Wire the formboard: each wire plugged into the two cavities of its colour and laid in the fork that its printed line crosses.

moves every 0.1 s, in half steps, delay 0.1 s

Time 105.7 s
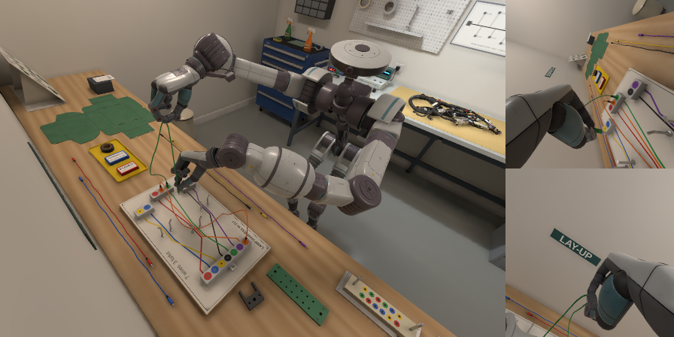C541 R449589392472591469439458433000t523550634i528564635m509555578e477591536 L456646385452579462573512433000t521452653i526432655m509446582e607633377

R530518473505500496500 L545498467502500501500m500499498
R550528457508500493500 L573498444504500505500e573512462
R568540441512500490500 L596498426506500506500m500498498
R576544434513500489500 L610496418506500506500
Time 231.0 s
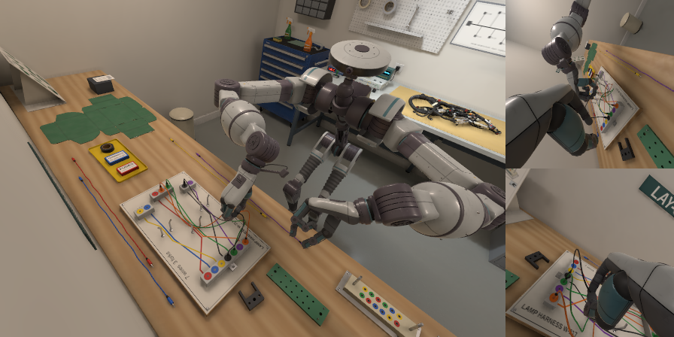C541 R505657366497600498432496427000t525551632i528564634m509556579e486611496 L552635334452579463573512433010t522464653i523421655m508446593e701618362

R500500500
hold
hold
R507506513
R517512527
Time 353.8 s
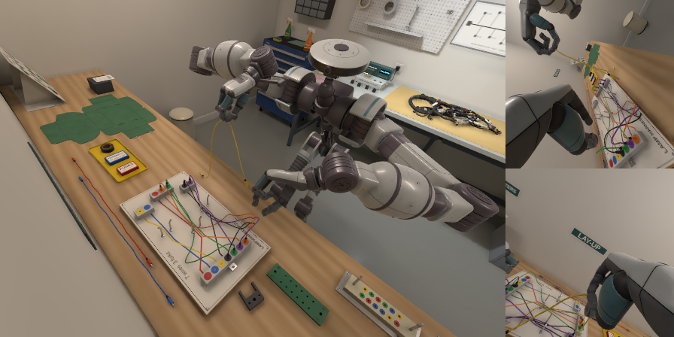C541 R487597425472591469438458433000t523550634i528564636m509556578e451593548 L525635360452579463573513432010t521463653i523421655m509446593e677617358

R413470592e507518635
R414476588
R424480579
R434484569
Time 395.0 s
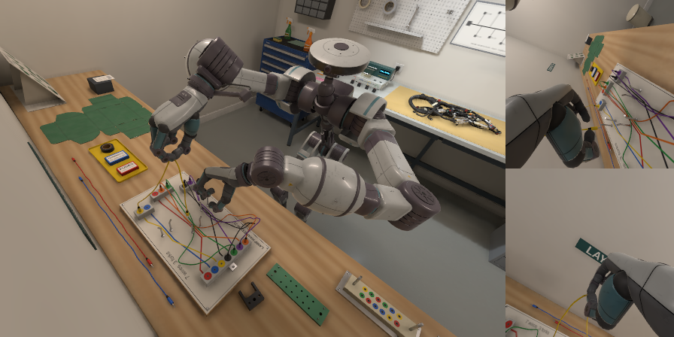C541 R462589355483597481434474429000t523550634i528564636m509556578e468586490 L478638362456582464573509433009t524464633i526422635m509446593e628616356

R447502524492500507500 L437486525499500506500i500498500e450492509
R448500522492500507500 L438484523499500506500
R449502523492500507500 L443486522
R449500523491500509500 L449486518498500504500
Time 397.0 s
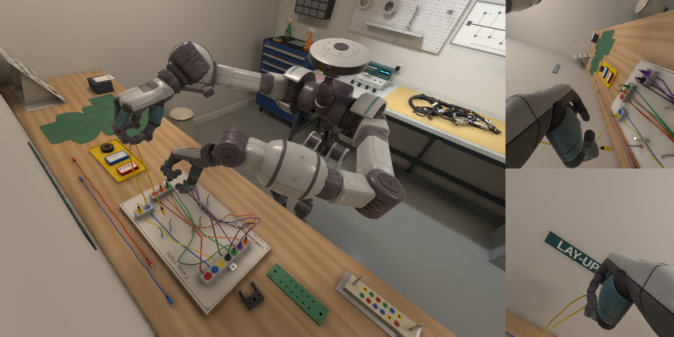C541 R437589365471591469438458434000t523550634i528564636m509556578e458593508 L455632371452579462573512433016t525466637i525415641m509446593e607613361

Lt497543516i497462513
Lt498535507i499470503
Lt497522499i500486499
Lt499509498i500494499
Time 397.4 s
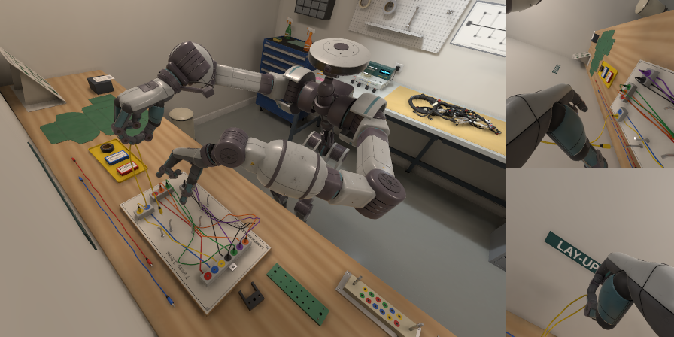C541 R437589365471591469438458434000t523550634i528564636m509556578e458593508 L455632371452579462573512433079t523509653i522374654m509446593e607613361

Li500496499
hold
hold
hold
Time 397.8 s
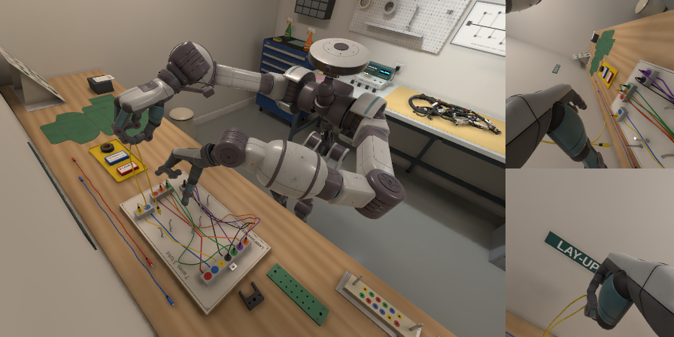C541 R437589365471591469438458434000t523550634i528564636m509556578e458593508 L455632371452579462573512433085t522514652i522371653m509446593e607613361

hold
hold
hold
hold
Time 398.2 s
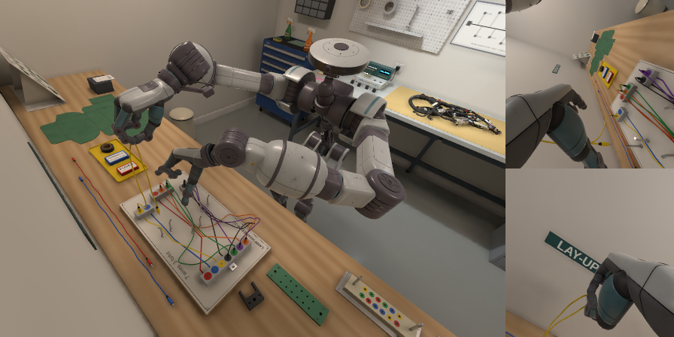C541 R437589365471591469438458434000t523550634i528564636m509556578e458593508 L455632371452579462573512433085t522514652i522370653m509446593e607613361

hold
hold
hold
hold
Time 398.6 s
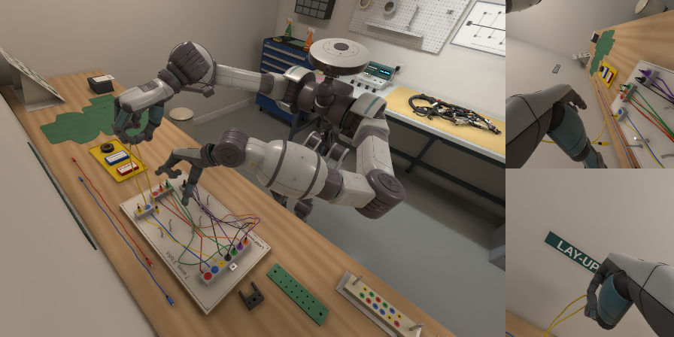C541 R437589365471591469438458434000t523550634i528564636m509556578e458593508 L455632371452579462573512433085t522514652i522370653m509446593e607613361

hold
hold
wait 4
L496512495t500498501i500509502e500500500
L489526487t500495501i500512502e495508502
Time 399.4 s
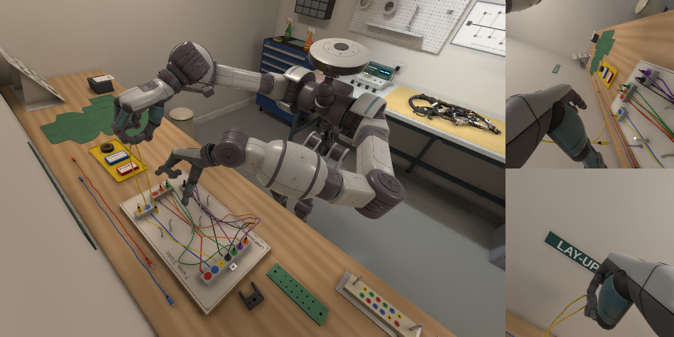C541 R437589365471591469438458434000t523550634i528564636m509556578e458593508 L454632371452579462573512433085t522514652i522371653m509446593e607613361

L476546473t500491501i500514501e481522506
L465556463t500489501i500511500e472532510
L463552462t500489501i500510500e471530512
L468532467499500502500i500510500e474520511
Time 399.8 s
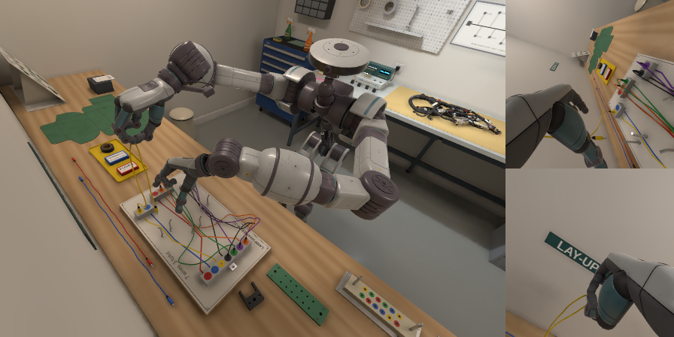C541 R437589365471591469438458434000t523550634i528564636m509556578e458593508 L449642365452579462573512432065t522502655i522388654m509446593e602618363

L478512477t499496498i499511500
L487504486t500494499i500511500
L492498489t500491499i500511500
L492500494t500490500i501511500
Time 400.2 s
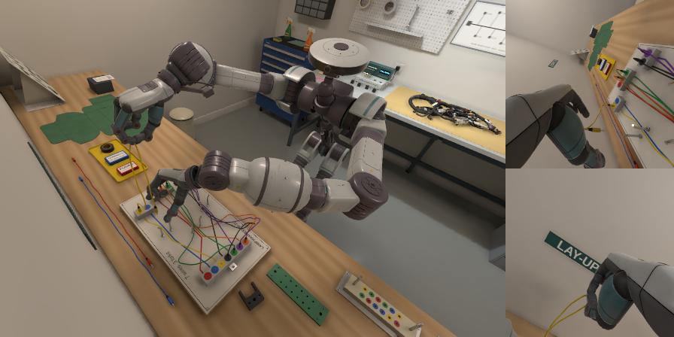C541 R437589365471591469438458434000t523550634i528564636m509556578e458593508 L445645360452579462573512432051t522495653i521401655m509446593e599620364

L494500494t500489500i501511500
Lt500489500i501511500
L498500499t500489500i501511500
Lt500496500i501505500
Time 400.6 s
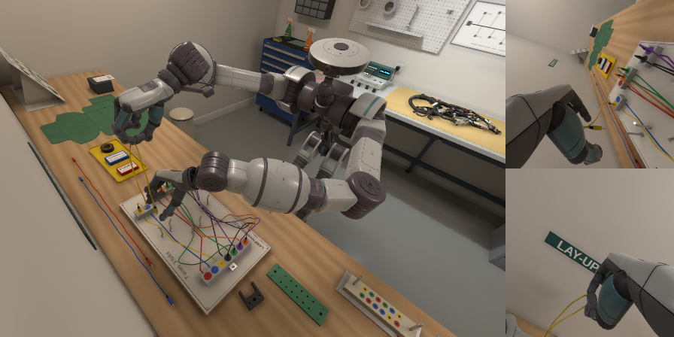C541 R437589365471591469438458434000t523550634i528564636m509556578e458593508 L444645359452579462573512432031t522481653i523415655m509446593e598620365

Lt500497500i501505500
Lt500496500i500504500
Lt500495500i500504500
Lt500495500i500505500
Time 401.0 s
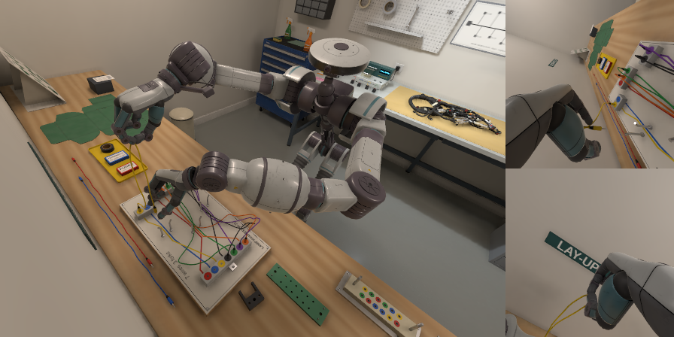C541 R437589365471591469438458434000t523550634i528564636m509556578e458593508 L444645359452579462573512432022t522476653i523422655m509446593e598620365

Lt500495500i501505500
Lt500495500i501505500
Lt500495500i501505500
Lt499495500i500504500
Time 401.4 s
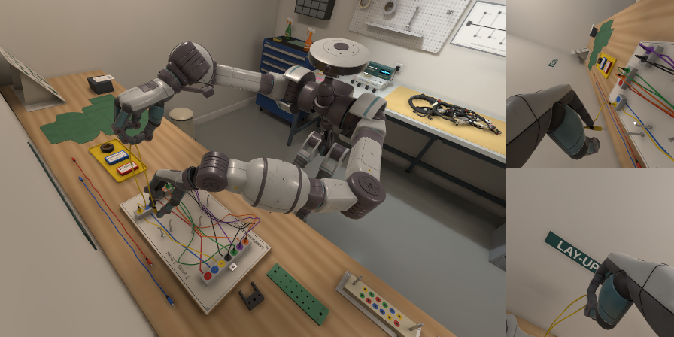C541 R437589365471591469438458434000t523550634i528564636m509556578e458593508 L444645359452579462573512432013t522470653i524427655m509446593e598620365

Lt499495500i500505500
Lt500495500i500505500
Lt500495500i500505500
Lt500495500i501505499
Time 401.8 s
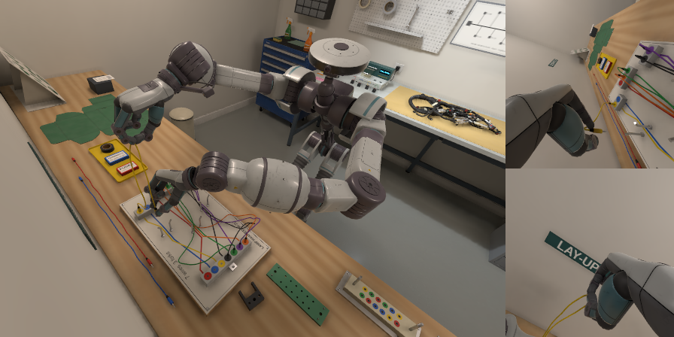C541 R437589365471591469438458434000t523550634i528564636m509556578e458593508 L444645359452579462573512432005t521464653i525433655m509446593e598620365

Lt500495500i500502500
Lt500495500
Lt501496499i501503499m500500499
Lt501495498i502509497m500501496
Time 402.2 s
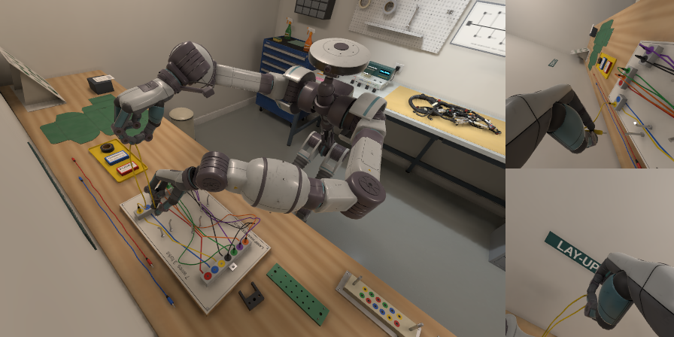C541 R437589365471591469438458434000t523550634i528564636m509556578e458593508 L444645359452579462573512432000t521460653i525434655m509446593e598620365

hold
Lt500493498i501508497m500500496
Lm500500496
Lt501492498m500500496
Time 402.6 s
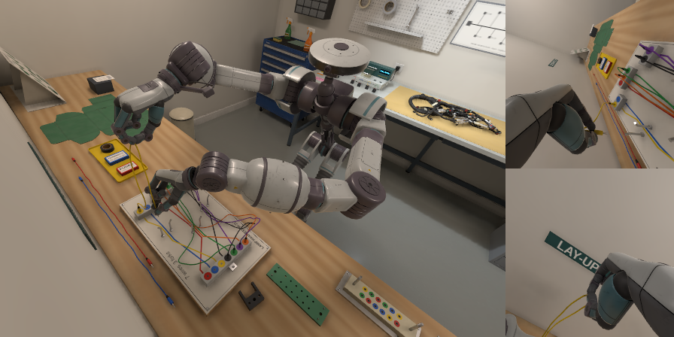C541 R437589365471591469438458434000t523550634i528564636m509556578e458593508 L444645359452579462573512432000t521460653i526437654m509446588e598620365

Lt501491498i501507498m500500496
Lm500500496
Li501509497m500500496
Lt501491498m500500496
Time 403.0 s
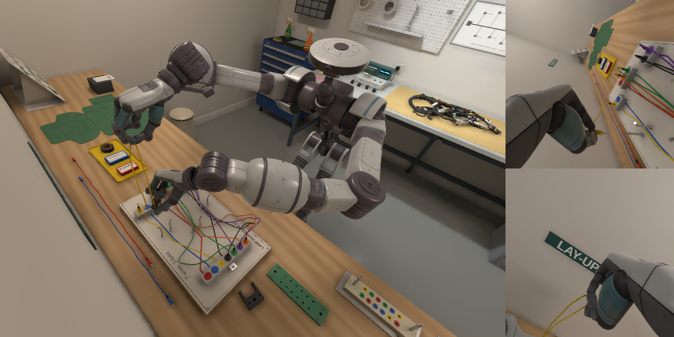C541 R437589365471591469438458434000t523550634i528564636m509556578e458593508 L444645359452579462573512432000t521459653i525437655m509446583e598620365

Lm500500498
Lt501494499i500500499m500500504
Lt500499500i498487502m500499509
Lt501501500i498484501m500499510
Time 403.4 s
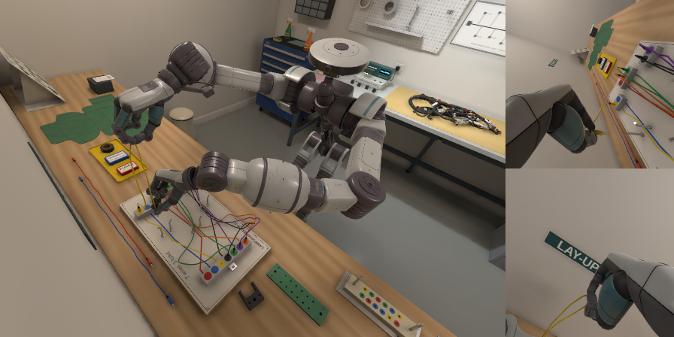C541 R437589365471591469438458434000t523550634i528564636m509556578e458593508 L444645359452579462573512432000t521459653i525435655m509446583e598620365

Li499489499m500499508
Lt500502500i500496499
hold
Li500501500
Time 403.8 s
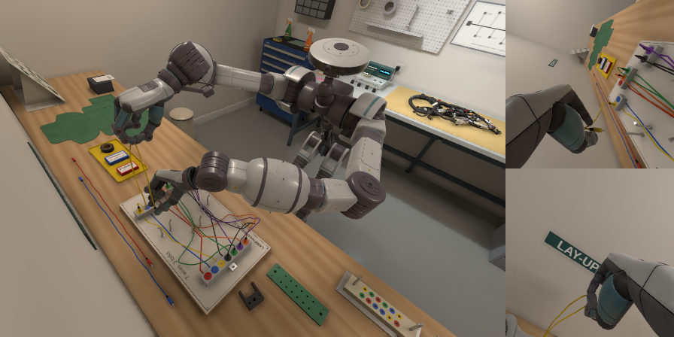C541 R437589365471591469438458434000t523550634i528564636m509556578e458593508 L444645359452579462573512432006t522460653i524423655m509445592e598620365

hold
hold
hold
L501498498
Lt500498500i500502500
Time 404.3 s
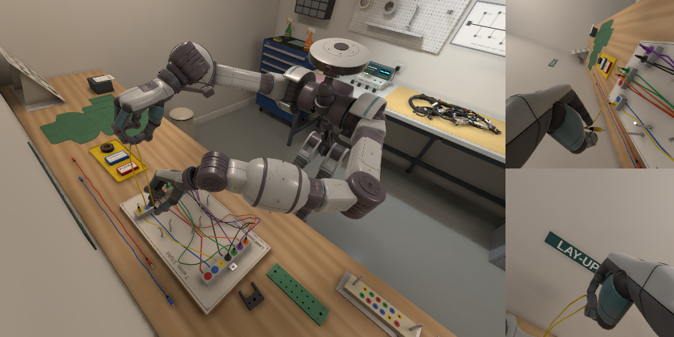C541 R437589365471591469438458434000t523550634i528564636m509556578e458593508 L444645359452579462573512432005t521460653i524423655m509445593e598620365

L500498500t500499500i500501500
Lt501494499i501506499m500501498
Lt500499500i500501500m500501500
Lt500497499i500503499
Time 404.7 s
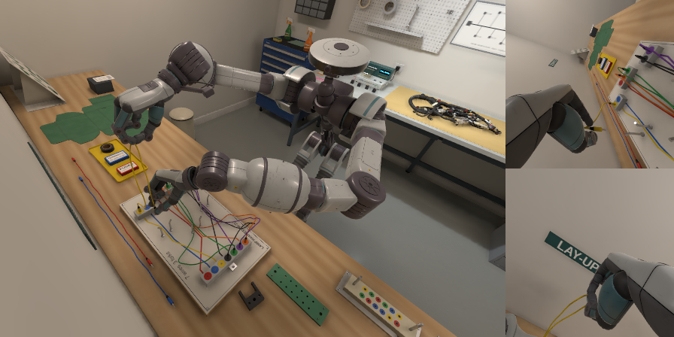C541 R437589365471591469438458434000t523550634i528564636m509556578e458593508 L444645359452579462573512432000t522457653i524427654m509446592e598620365

Lt500502501i500498501
Lt500499501i500502501
Lt500498501i500502501
Lt500495500i501505500
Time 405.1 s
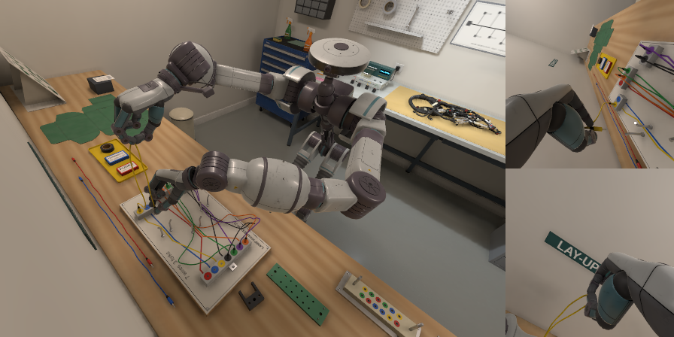C541 R437589365471591469438458434000t523550634i528564636m509556578e458593508 L444645359452579462573512432000t522457653i524427655m509446592e598620365

Lt500495500i501506500
Lt500495500i501506500
Lt500494498i501507498
Lt501486496i502514495m500500497
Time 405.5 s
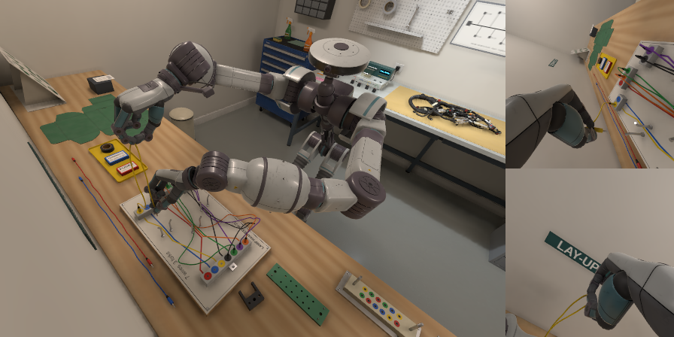C541 R437589365471591469438458434000t523550634i528564636m509556578e458593508 L444645359452579462573512432000t522454654i525431656m509446592e598620365

Lt501481494i503519493m500501496
hold
Lt502482494m500500496
Lm500500496
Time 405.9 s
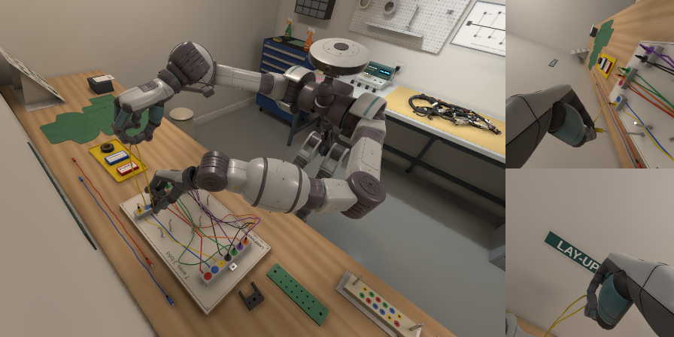C541 R437589365471591469438458434000t523550634i528564636m509556578e458593508 L444645359452579462573512432000t521452654i525432656m509447589e598620365

Lm500500496
Lm500500496
R505502498 L506500497
R514508494502500496500 L521498491502500501500m500500496
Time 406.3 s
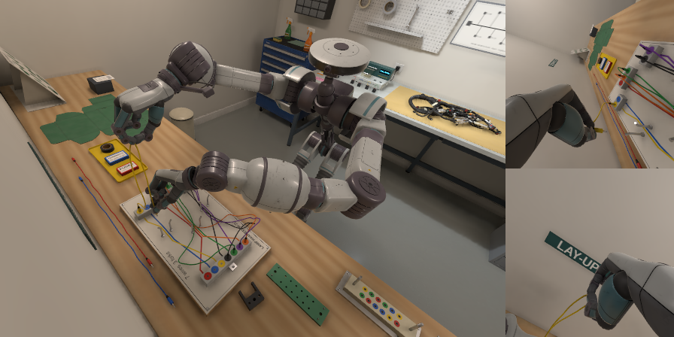C541 R437589365471591469438458434000t523550634i528564636m509556578e458593508 L444645359452579462573512432000t521452654i525432656m509447583e598620365

R533518486505500496500 L548496482
R555530473508500493500 L580494470503500504500m500499498e580504470
R576540464512500490500 L608492460504500505500e607506464
R587546460516500488500 L624492455504500505500m500498499e622512467
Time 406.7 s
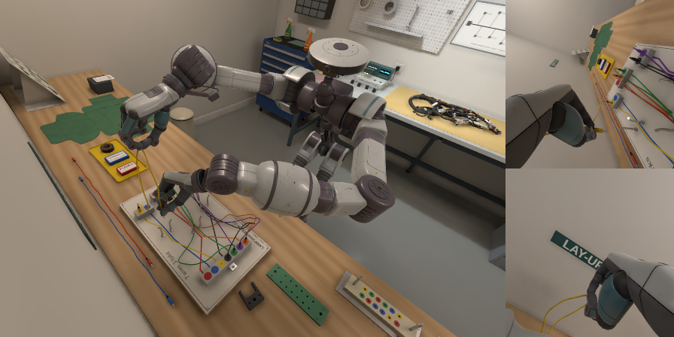C541 R445594362475593472436463432000t523550634i528564636m509556578e460593501 L455644355450578463573514433000t521452654i525432656m509446580e613621359

R590550459516500488500 L629492453505500503500e627518475
R589552461514500487500 L629490453505500503500e628518482
R588554463514500487500 L627492450505502503500e622514488
R586550462514500487500 L622494441504502502500e614512495
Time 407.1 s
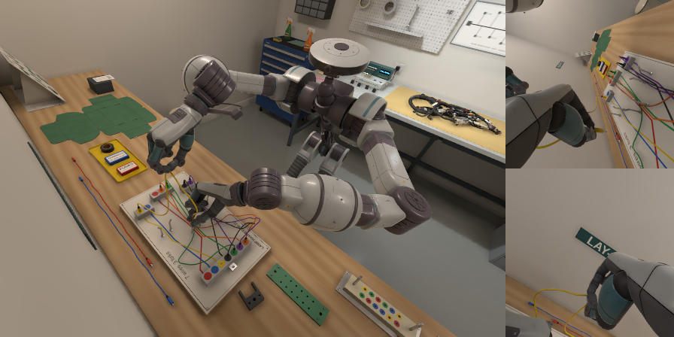C541 R464604354484597482434476429000t523550634i528564636m509556578e466594489 L482642346448578465572518433000t521452654i525432656m509445579e639624355

R575542465513500489500 L612494430e599510501
R551526477508500493500 L595500428503500499500e580508504
R524520490505500496500 L570518440503500499500
R505524498 L537546465
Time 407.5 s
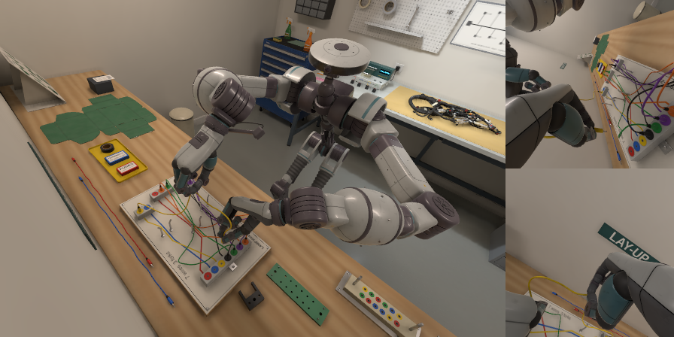C541 R478612348490599489432485428000t523550634i528564636m509556578e471595481 L504641332447578466572520433000t521452654i525432656m509445579e656626355

R497538501 L511572488
R496552500 L500582496
R498556499 L498576499e509526505
R503548499 L493564505
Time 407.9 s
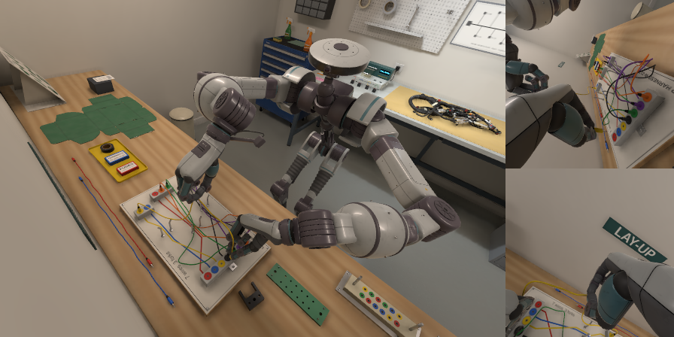C541 R478621349491599490432486428000t523550634i528564636m509556578e469600482 L506655329447578466572520433000t521452654i525432656m509445579e659633356

R502534501 L485546515
R499522502 L476530524
R499512502 L473514524
R500508500 L477510522
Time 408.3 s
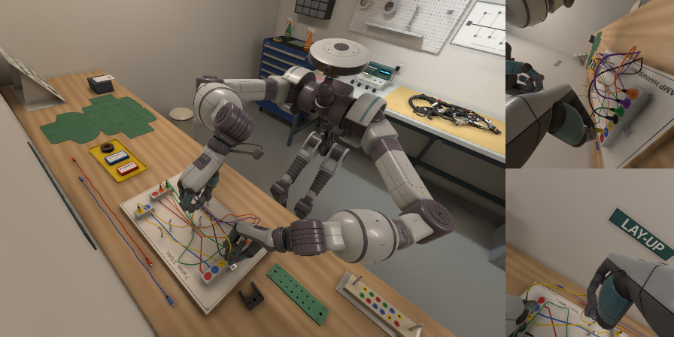C541 R478627348491599490432486428000t523550634i528564636m509556578e469603482 L503664332447578466572520433000t521452654i525432656m509445579e656636356

L484506517
L493504510
R500500500
hold
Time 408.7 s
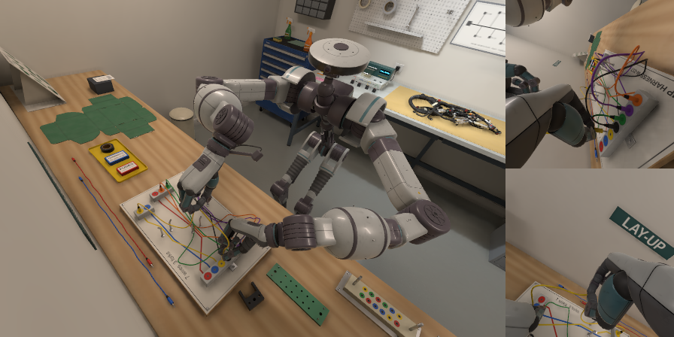C541 R478628348491599490432486428000t523550634i528564636m509556578e468603482 L500665335447578466572520433000t521452654i525432656m509445579e654637356

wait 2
L505506496
L508512493
L504512493
L496506495
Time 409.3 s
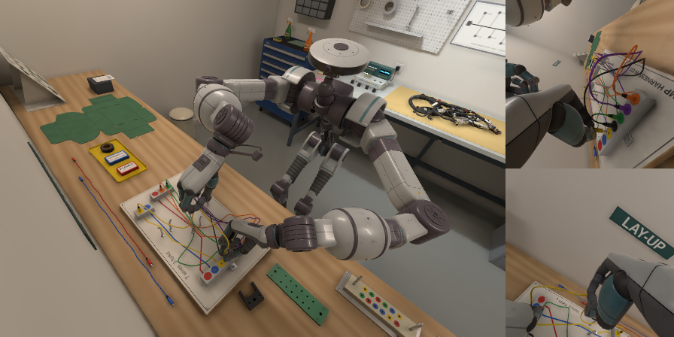C541 R478628348491599490432486428000t523550634i528564636m509556578e468603482 L501667334447578466572520433000t521452654i525432656m509445579e655638357

L492504498
L491504500
L494504499
L495504497
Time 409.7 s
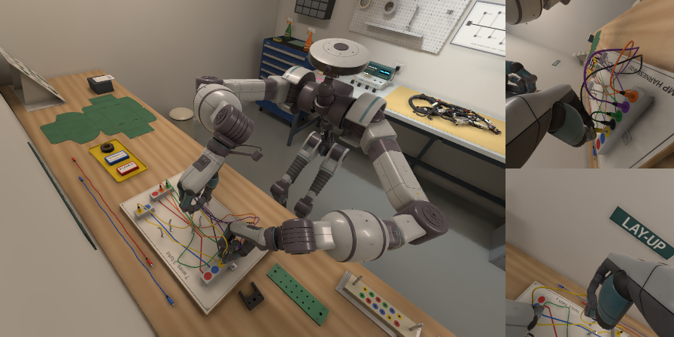C541 R478628348491599490432486428000t523550634i528564636m509556578e468603482 L500668334447578466572520433000t521452654i525432656m509445579e654638357

L498506499e498496499
L502506501
L506504501
L506502501
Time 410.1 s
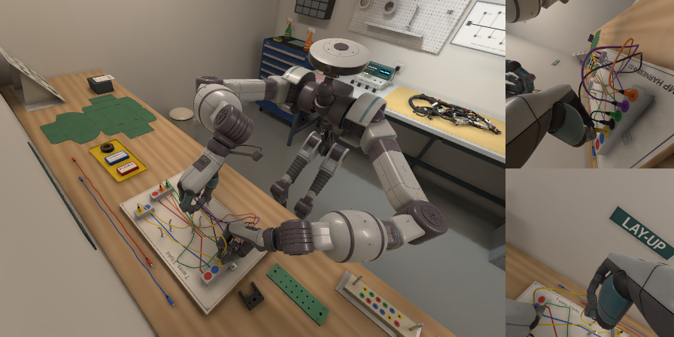C541 R478628348491599490432486428000t523550634i528564636m509556578e468603482 L500669334447578466572520433000t521452654i525432656m509445579e654638357

hold
hold
hold
hold
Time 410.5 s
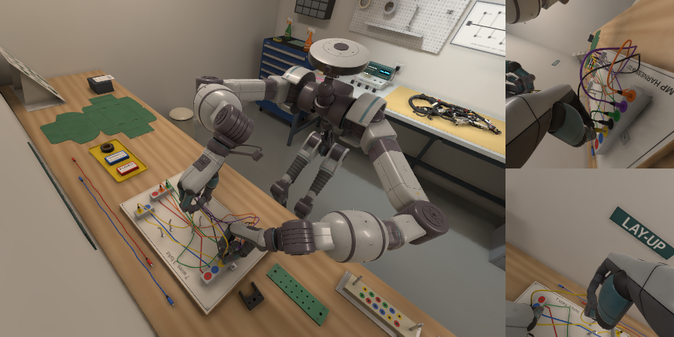C541 R478628348491599490432486428000t523550634i528564636m509556578e468603482 L500669334447578466572520433000t521452654i525432656m509445579e654638357

hold
L500506500502500501500
L501510498
L501514498503500504500
L502518496503500504500t502481494i503520493m500500499
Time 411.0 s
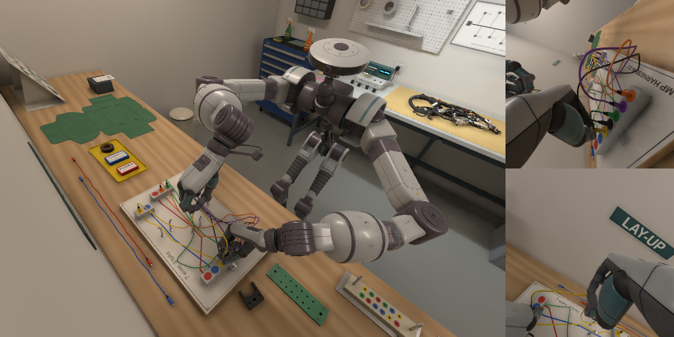C541 R478628348491599490432486428000t523550634i528564636m509556578e468603482 L500669334447578467572521434000t521452654i524432656m509445579e655639357

L502520496503500504500
L502520496504500502500
L502524496504500502500
L502524496504500502500
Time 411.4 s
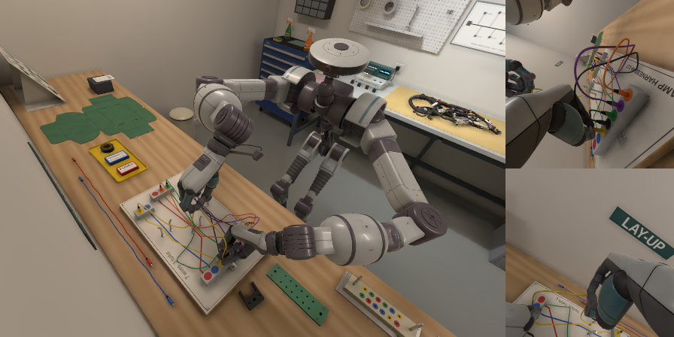C541 R478628349491599490432486428000t523550634i528564636m509556578e468603482 L500671334444577469571525434000t518450653i524430656m509445578e656642357

L500522496
L500520496
hold
hold
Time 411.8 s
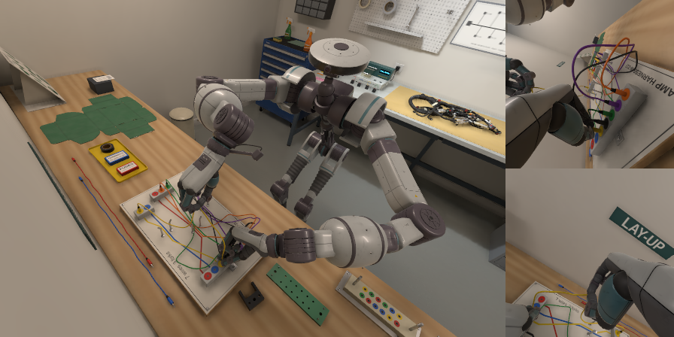C541 R478628349491599490432486428000t523550634i528564636m509556578e468603482 L500673334443576470571527434000t517449653i524430656m509445578e656643358

hold
hold
L501516498
L501520498
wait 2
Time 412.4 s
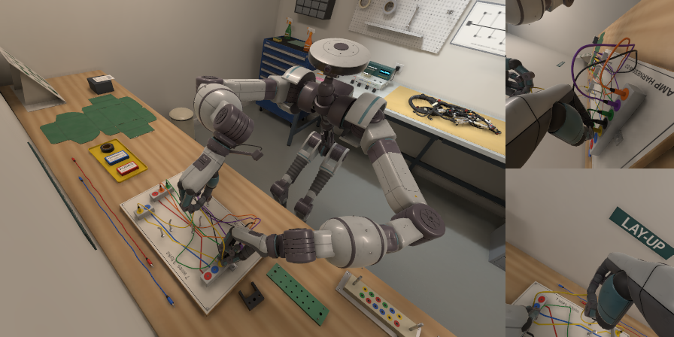C541 R478628349491599490432486428000t523550634i528564636m509556578e468603482 L500673334443576469571527434000t517449653i524429657m509445578e656643358

L500520496
hold
Li504523492
L501514498t506491497i503516495m500500503
L501508498t505504499i500500498m500501507
L503502499t504513500i499490499m500501513
